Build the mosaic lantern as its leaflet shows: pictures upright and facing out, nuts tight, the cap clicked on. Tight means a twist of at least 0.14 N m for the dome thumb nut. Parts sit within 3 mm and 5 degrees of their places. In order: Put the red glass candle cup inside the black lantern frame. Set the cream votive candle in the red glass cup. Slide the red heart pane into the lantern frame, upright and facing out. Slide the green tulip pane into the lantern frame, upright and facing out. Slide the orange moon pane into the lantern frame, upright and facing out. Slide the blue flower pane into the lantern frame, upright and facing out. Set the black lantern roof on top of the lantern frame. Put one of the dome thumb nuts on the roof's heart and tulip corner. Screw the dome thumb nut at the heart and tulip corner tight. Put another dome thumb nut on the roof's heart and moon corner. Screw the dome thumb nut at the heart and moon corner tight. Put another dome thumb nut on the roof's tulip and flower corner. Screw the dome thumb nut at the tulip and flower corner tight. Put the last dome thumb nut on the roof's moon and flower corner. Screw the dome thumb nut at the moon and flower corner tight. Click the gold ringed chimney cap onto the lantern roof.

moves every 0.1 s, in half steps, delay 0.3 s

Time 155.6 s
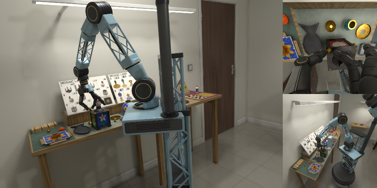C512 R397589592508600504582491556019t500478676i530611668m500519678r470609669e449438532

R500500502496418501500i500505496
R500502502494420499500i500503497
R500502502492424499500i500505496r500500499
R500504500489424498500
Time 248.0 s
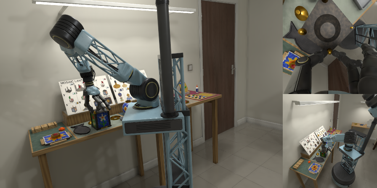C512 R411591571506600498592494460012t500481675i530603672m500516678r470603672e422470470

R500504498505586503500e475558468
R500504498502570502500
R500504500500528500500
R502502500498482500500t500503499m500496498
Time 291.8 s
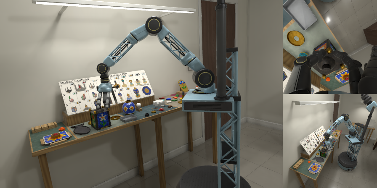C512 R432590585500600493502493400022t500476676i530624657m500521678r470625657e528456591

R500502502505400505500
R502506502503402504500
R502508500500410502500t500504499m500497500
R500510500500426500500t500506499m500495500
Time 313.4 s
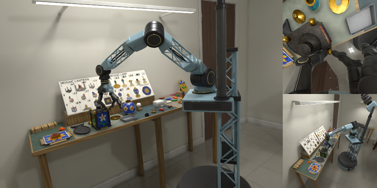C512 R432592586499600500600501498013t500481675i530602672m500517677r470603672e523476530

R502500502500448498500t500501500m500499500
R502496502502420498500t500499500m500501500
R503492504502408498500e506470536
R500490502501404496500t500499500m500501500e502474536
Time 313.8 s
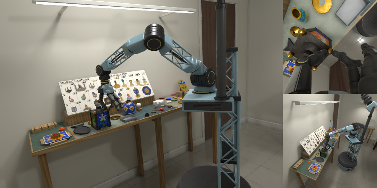C512 R432592585499600500595502469013t500481675i530602672m500517677r470603672e523479526

R498492500501402494500t500499500m500502500e499478535
R498494500503402493500t500497500i500504498m500502500r500504498
R500498500505402495500i500513492m500503500r500512492
R500498500505400495500i500517489m500502501r500517489
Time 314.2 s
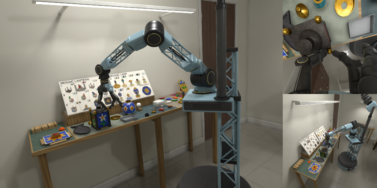C512 R432590586501600501595499533015t500480676i530602672m500518677r470603672e524473534

R500498500506400497500i500515489m500502501r500516489
R500498500506404499500t500499500i500511492r500511492
R500498500504406499500i500506495r500506495e517472528
R500502500502406500500i500504497
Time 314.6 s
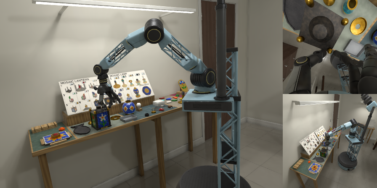C512 R432590586504600505547494588020t500477676i530613666m500520677r470612666e524468540

R500508500500408500500i500502498m500499500r500502498
R502508502500422500500t500504500m500496500
R502506500498438500500t500505500m500495500
R500504500498462500500m500495500
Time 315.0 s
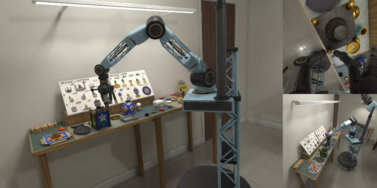C512 R432590586499600509476491597022t500477676i530623658m500521678r470623658e527462547

R500502502500486502500t500505500m500495500
Rt500499500m500495500
R500500500500500500500t500502499m500498499
Rt500504498i500501499m500493496r500496504
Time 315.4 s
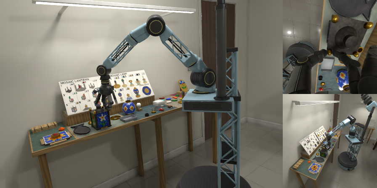C512 R432591586495600506434492575014t500480676i530621660m500517678r470624657e528459555

R500502500500502500500i500497502r500493506
R500500500500524500500t500505498i500495504m500493497r500493506
R500500500500556500500t500505499i500496503m500493498r500492506e492518465
R500502500500578500500i500498501r500492506
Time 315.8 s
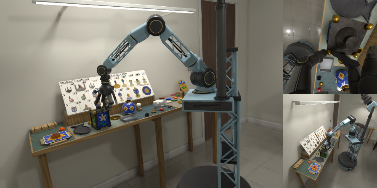C512 R432592586495600507433492574013t500480676i530621661m500516678r470624657e529458555

R500502500500588500500r500492506
R500502502498594500500i500501499r500492505
R500502500498596500500e485536456
R502502500496598501500
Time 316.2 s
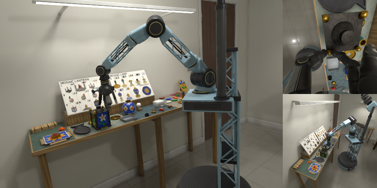C512 R432592586497600508464492593012t500480676i530611668m500516678r470615665e527461549

R502502500494600501500r500496502
R502504502492600503500
R502504500495600505500e493524471
R504504499495598507500
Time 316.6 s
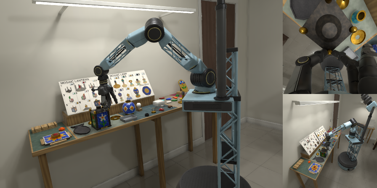C512 R432591586502600507534493594012t500481676i530608670m500516678r470607670e525468541

R504504497497596507500
R502504498497596505500e498526460
R501504496498592502500
R499504496500586502500
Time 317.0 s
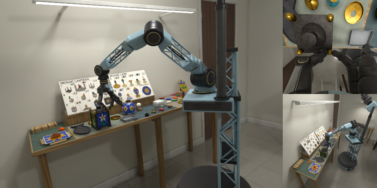C512 R432591586501600501589498546012t500481676i530608670m500516678r470604672e523473535

R499504496500570500500
R499504496500530500500
R500504498500484500500t500503499i500503498m500496499r500499501
R500500500498444500500t500501500i500501499m500499500r500499500e503482522
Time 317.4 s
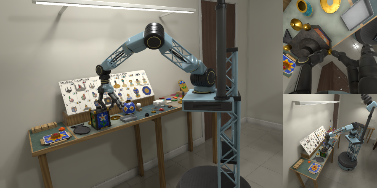C512 R432591586499600501598501478012t500480676i530608670m500515678r470604672e523478527

R500496500498418498500t500499500i500501500m500501500r500501500
R500494500500406498500r500501500
R498492502499404496500t500499500m500501500
R498492500501404496500t500498500i500501500m500501500r500499500
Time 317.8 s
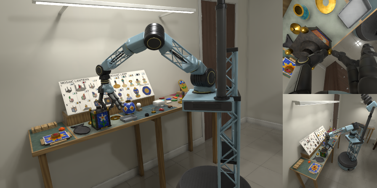C512 R432591586499600500598501482013t500480676i530607671m500516678r470603672e523478528

R498496502501404496500t500496500i500501500m500503500e501478532
R500502500500406498500i500505497m500504500r500505496
R500506500500408500500i500510493r500514491
R500508502500418502500t500506499i500516487m500496500r500521486
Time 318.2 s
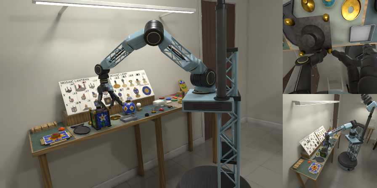C512 R432590586502600500586498551015t500479676i530608670m500517678r470604672e524471537

R500508500498436502500m500495500
R500508500498460502500
R500504502498482502500t500505500m500500499
Rt500502499i500500499m500496498r500501500
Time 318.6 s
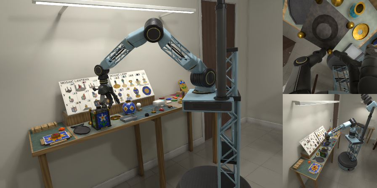C512 R432591586502600502534498594021t500476676i530616664m500520678r470615664e524467544

Rt500504498i500494505m500492497r500495505
Ri500493506r500493506
Ri500493506r500493506
Ri500492506m500493498r500493506
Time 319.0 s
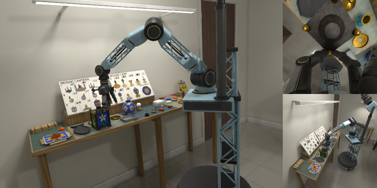C512 R432592586500600501515499599014t500481676i530624657m500518678r470624657e525465547

Ri500492506r500492506
Ri500492505
Ri500492505r500496503
Ri500493504r500497502
